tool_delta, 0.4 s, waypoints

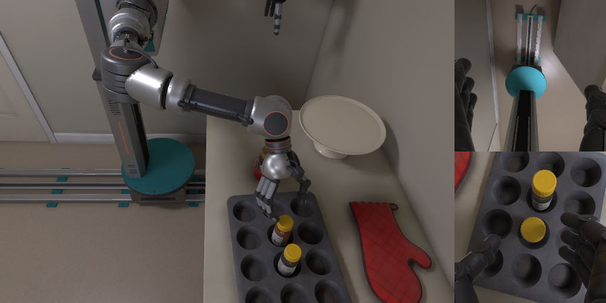R 174 653 406, 21 83 -51, -92 -1 -39, 70, tips 0 -44 144, 23 43 147, 0 44 146, -23 42 146. L 210 569 1200, 0 100 0, 3 0 -100, 126, tips 0 76 145, 23 -74 147, 0 -74 147, -23 -74 147. Base. Camera 1713, 3 75 66, 100 -4 0

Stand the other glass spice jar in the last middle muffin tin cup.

R470500437500500500501t500499500i500501501m500500500r500501500 L500500500 B500500500
